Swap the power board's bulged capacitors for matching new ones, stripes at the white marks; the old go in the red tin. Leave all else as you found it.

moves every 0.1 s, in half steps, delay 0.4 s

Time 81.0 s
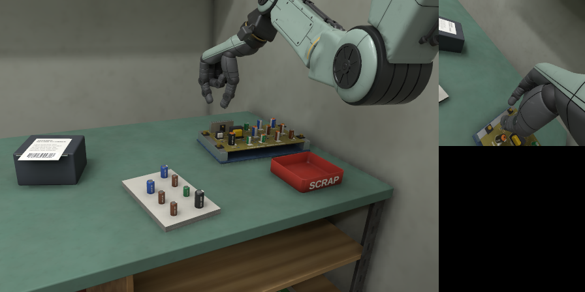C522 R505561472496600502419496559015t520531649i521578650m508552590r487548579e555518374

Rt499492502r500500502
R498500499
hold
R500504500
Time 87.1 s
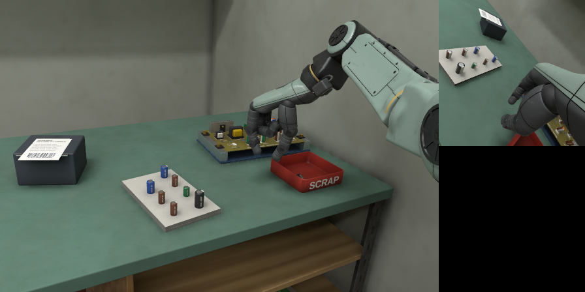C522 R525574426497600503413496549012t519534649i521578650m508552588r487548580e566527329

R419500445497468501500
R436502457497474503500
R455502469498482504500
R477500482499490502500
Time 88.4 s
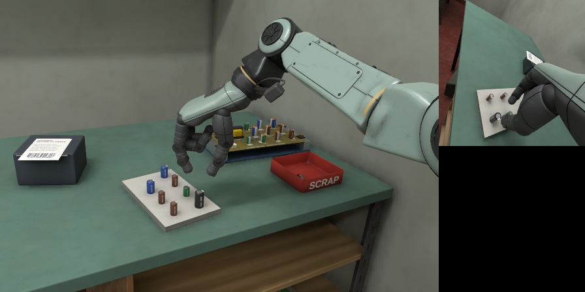C522 R495575406496600501401496511013t519534649i521578650m508552590r487548580e567527331

R500534500
R500516500
hold
R500500500
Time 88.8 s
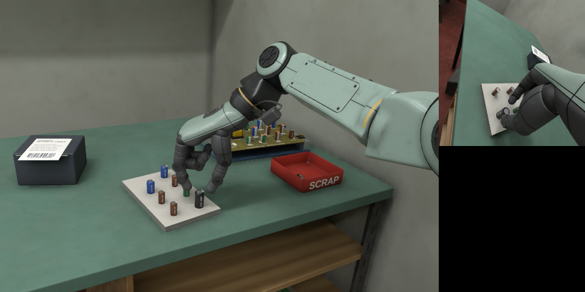C522 R495587406496600500401496511013t519534649i521578650m508552590r487548580e567527331

hold
Rt500502500i500499500
Rt500505500i500496500
Ri500496500
Rt500504500i500495500
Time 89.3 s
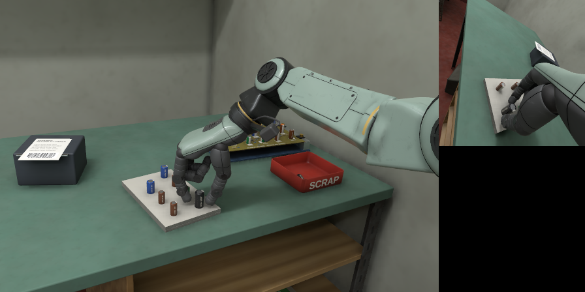C522 R495590406496600500401496511013t519534649i521578650m508552590r487548580e567527331

Rt500504500i500495500
Rt500499500i500495500
Rt500501500i500499500
Rt501506498i501495498m500500499r500500499
Rt501512497i501492497m500500496r500500496
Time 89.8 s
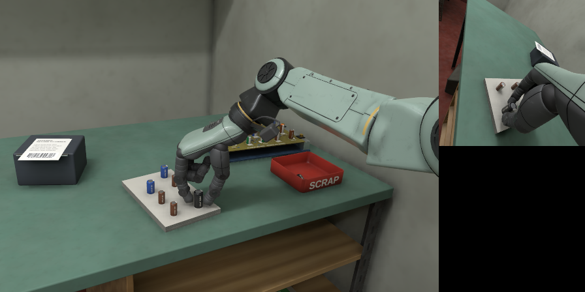C522 R495590406496600500401496511005t519538649i521574650m508552590r487548580e567527331

Rt502514496i502489496
R500498500m500500496r500500496
R498482499i502489496m500500496r500500497
R500464500m500500496r500500497
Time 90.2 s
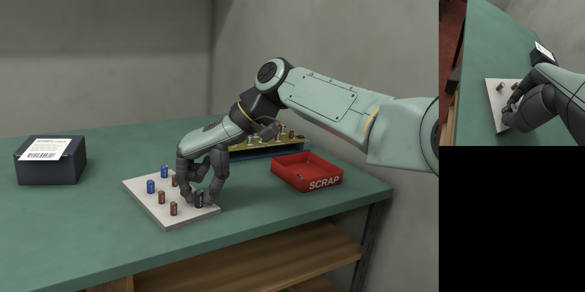C522 R495590406496600500401496511004t519539649i521571650m508552589r487548579e567527331

R501440503m500500496r500501497
R502422512
R509428541500504500500m500500496r500501497
R517448570500508500500
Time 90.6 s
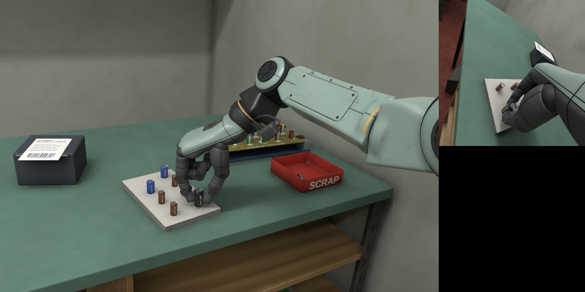C522 R495587406496600501401496511003t519540648i522571650m508553583r487548574e567527331

R521472591498508499500m500500497r500501497
R522492600498510499500m500501497
R524500600500510500500
R525500599500510500500r500502499
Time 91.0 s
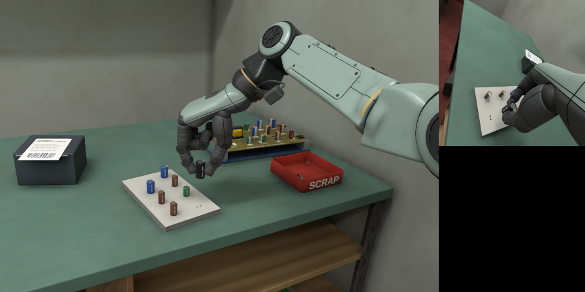C522 R496572412495600501401495513003t519540648i522571649m508553579r487550570e564527336

R525500599501510498500
R524500600503510499500
R524500600503510499500
R524498600503510499500
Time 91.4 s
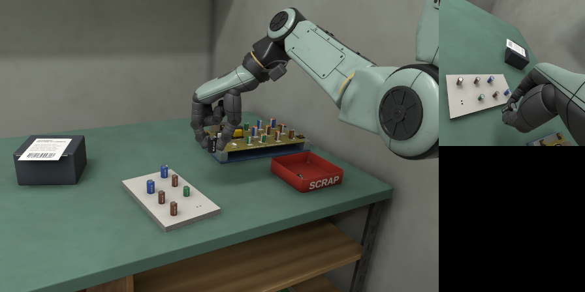C522 R502571434495600500402495520003t519540648i522571649m508554576r487550568e560525353

R523500598503510499500
R522504593502510501500
R519510575502508501500
R512512550503506499500
